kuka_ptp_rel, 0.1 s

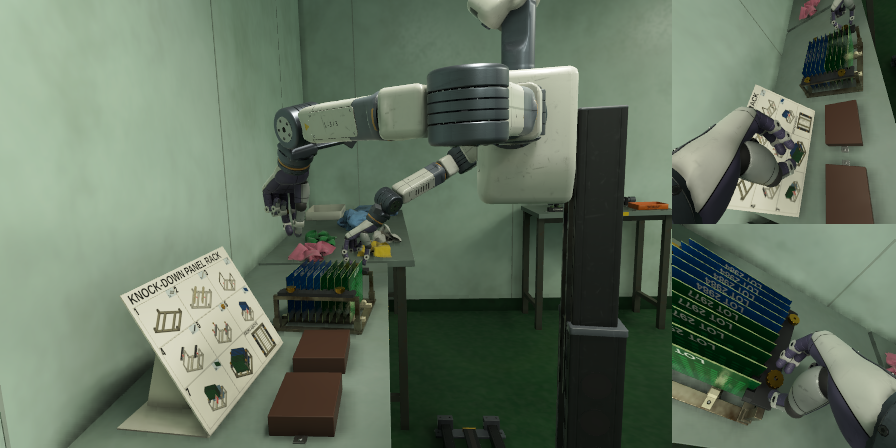R joints 44 69 -75 106 37 -38 61, 511 -317 957, -1 14 -99, 100 0 -1, 32, tips 16 23 124, 23 70 125, 6 69 125, -10 40 64, -21 39 58. L joints 89 80 -90 115 101 -54 -19, 479 300 1176, 0 0 -100, -65 76 0, 11, tips 15 -34 124, 24 -60 126, 7 -60 126, -10 -40 66, -22 -39 59. Torso joints 873. Base. Camera 140 1183 1336, 28 -95 -16, -96 -27 -5

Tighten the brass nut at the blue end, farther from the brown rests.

R: PTP_REL {A1 1.12, A2 1.15, A3 0.49, A4 1.40, A5 1.96, A6 -1.11, A7 -1.11}
R: GRIP(30.9)
R: SET_ring({ring_x 0.1, ring_y -0.1, ring_z 1.0})
L: GRIP(11.6)
